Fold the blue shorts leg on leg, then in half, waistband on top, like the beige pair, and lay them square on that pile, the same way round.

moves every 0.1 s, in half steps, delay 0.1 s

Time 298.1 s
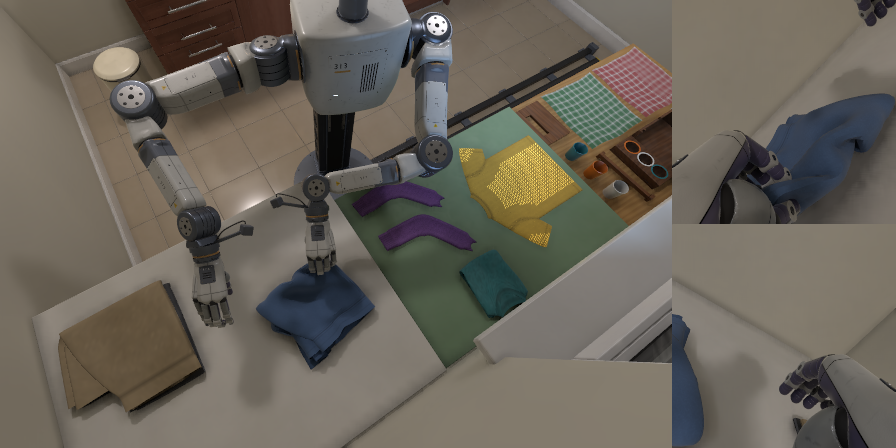C568 R440703272507593463517463409068t515505625i521589626m504588625r487589622l472591609e388653381 L494715302503593464491536593003t516459623i521441626m504441625r487444622l472445609e570679368

L516498525
L513500522l500501500
L512500518
L507500513
hold
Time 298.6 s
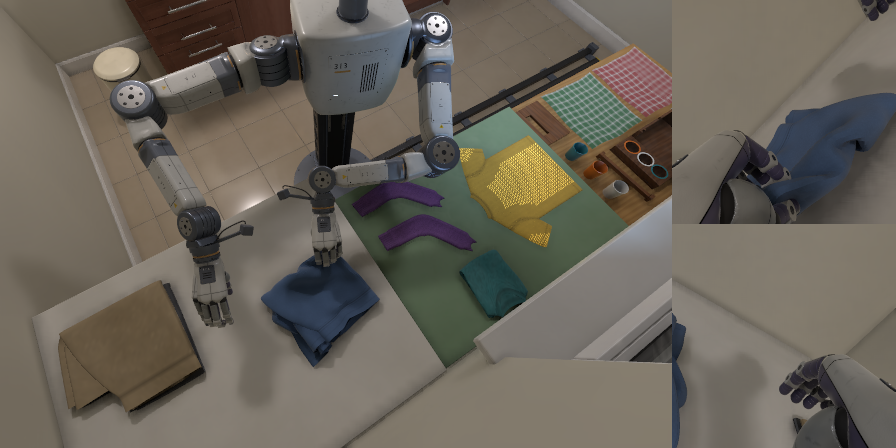C568 R440703272507593463517463409068t515505625i521589626m504588625r487589622l472591609e388653381 L497714308503593464491536593003t516459623i520441626m504441625r487444622l472446609e576680368

hold
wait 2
R507500505t500501500r500497500l500497501 L502500500499502506500e510496500
R516500509500502500500t501508500i500496500m500498500 L504500499499504513500
R523500513t500503500i500497500m500497500 L506502501497506517500
R526500515500502500500t501509500i500496500m500497500 L505502503498508521500
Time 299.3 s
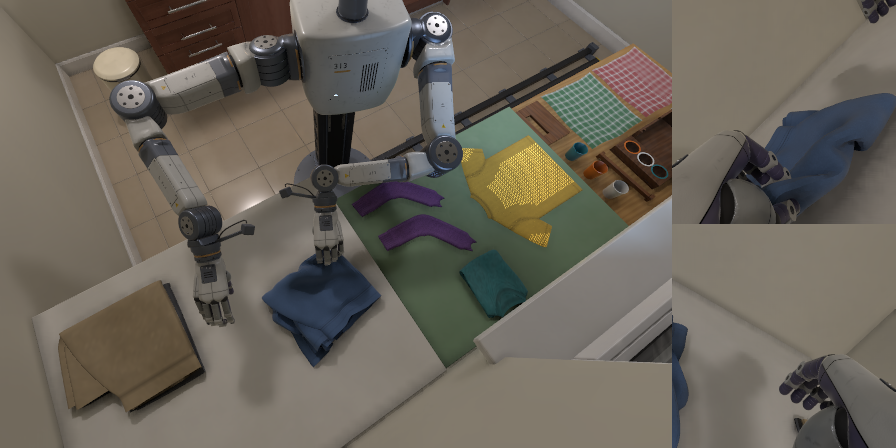C568 R442703273506593463516463409063t515509625i521587626m504588625r487587622l472588609e388652381 L498714308498593464491536593003t516459623i520441626m504441625r487445622l472446609e579680369

R528502517502502500500t500498500i500499500l500501500 L504502501497510525500
R530502516502504500500 L504502501498512527500
R532504518 L506504501498512529500
R535504519500504500500l500501499e508492490 L506504501498510529500
R535504521e508494488 L506504501496510529500
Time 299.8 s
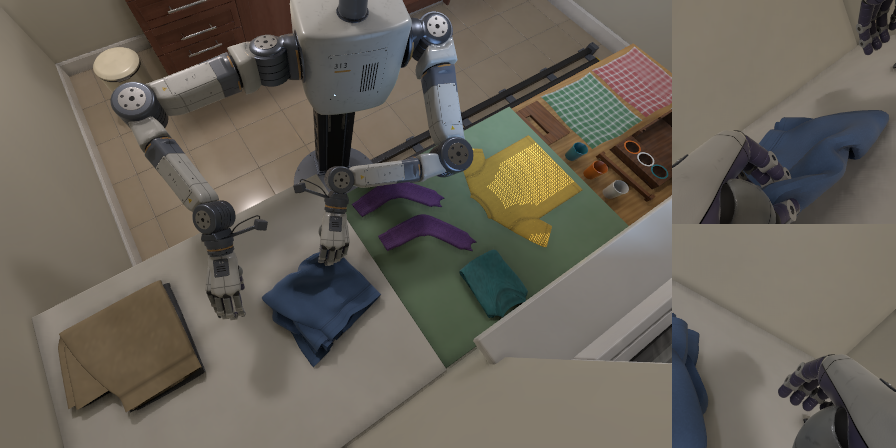C568 R448704277506593464514463408061t515509625i521585626m504585625r487586622l472589609e389653380 L498715308479591463491536593003t516459623i520441626m503441625r487445622l472446609e587685372

R537504521502504500500 L504504501496510528500
R537506521 L506504501498510527500
R543508521l499502499 L504504499497510525500e533518520
R546510525500502502500 L504504499499510523500
R549512526 L502502502498508519500
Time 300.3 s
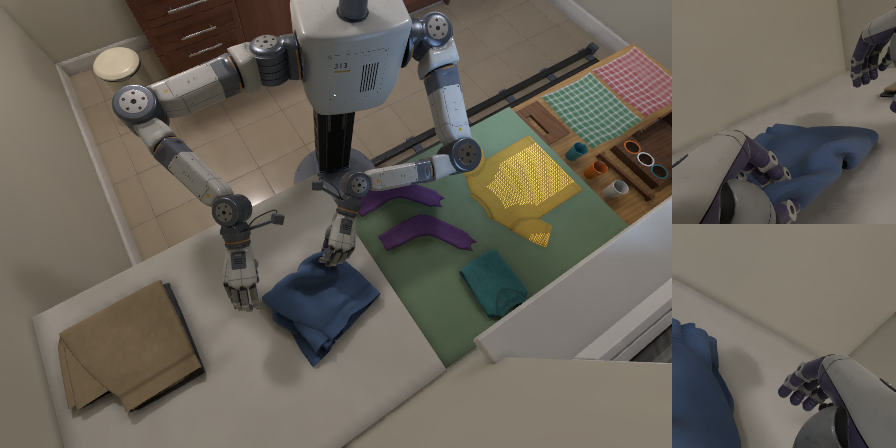C568 R458705282505593465512464407062t515508625i521585626m504585625r487586622l473586610e391652376 L498716308455582464491536593002t516458623i520440626m503441625r487445622l472446609e597691377

R546514525500504500500
R544518523
R537520519 L500498500
R532520514500502500500
R520522508
